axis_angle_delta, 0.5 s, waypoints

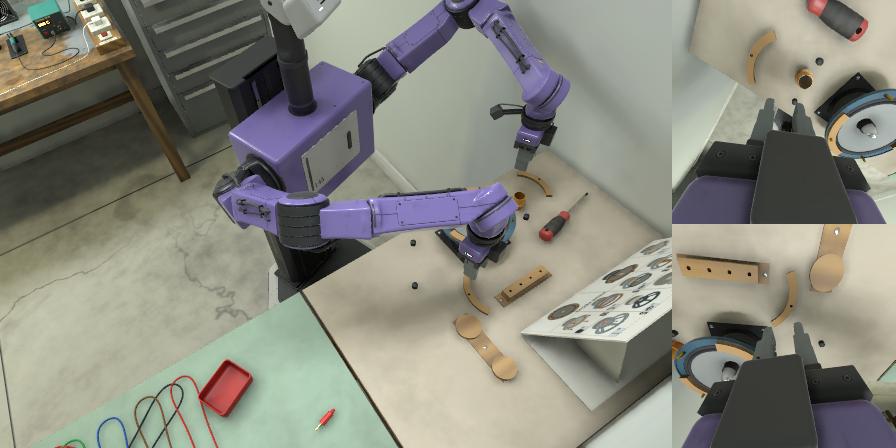R 557 -30 102, 1 0 -100, -4 -100 0, 28. L 497 284 128, 0 0 -100, 14 -99 0, 28. Base. Camera 743 -567 1000, -45 39 -80, 75 65 -10

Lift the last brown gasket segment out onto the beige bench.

right position: -2.8 4.5 2.4; rotation: -0.01 0.01 1.00 23.3
left position: -4.1 -10.2 0.3; rotation: -0.01 0.01 1.00 16.4
base: 0.0 0.0 0.0
